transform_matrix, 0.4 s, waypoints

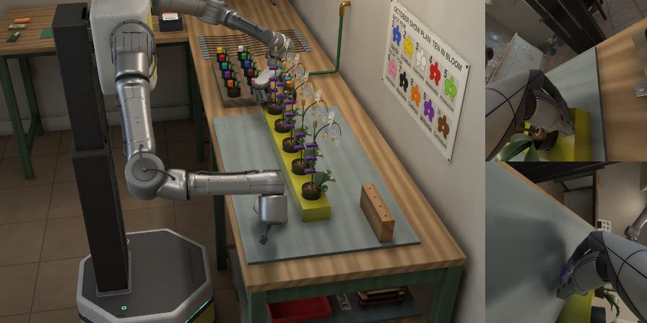R 452 -478 19, 60 37 -71, -53 85 0, 0, tips 18 43 122, 18 66 123, 7 47 76, -11 44 68. L 527 148 64, 11 -17 -98, 87 50 1, 0, tips 19 -46 120, 20 -55 121, 7 -49 67, -11 -47 60. Base. Camera 133 -1901 1163, 12 83 -54, 99 -16 -2
right matrix: -0.603 -0.530 0.596 0.452 -0.378 0.848 0.372 -0.478 -0.702 0.000 -0.712 0.019; gripper: 0.000; thumb: 0.018 0.043 0.122; index: 0.018 0.066 0.123; middle: 0.007 0.047 0.076; ring: -0.011 0.044 0.068
left matrix: -0.488 0.866 0.111 0.527 0.849 0.500 -0.173 0.148 -0.206 0.009 -0.979 0.064; gripper: 0.000; thumb: 0.019 -0.046 0.120; index: 0.020 -0.055 0.121; middle: 0.007 -0.049 0.067; ring: -0.011 -0.047 0.060
base: 0.000 0.000 0.000

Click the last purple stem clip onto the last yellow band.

right matrix: -0.636 -0.461 0.619 0.456 -0.333 0.887 0.319 -0.466 -0.696 -0.003 -0.718 0.059; thumb: 0.020 0.063 0.112; index: 0.022 0.047 0.114; middle: 0.007 0.047 0.071; ring: -0.011 0.045 0.063
left matrix: -0.489 0.866 0.109 0.527 0.848 0.500 -0.176 0.149 -0.207 0.006 -0.978 0.054; thumb: 0.022 -0.073 0.107; index: 0.025 -0.032 0.106; middle: 0.007 -0.048 0.068
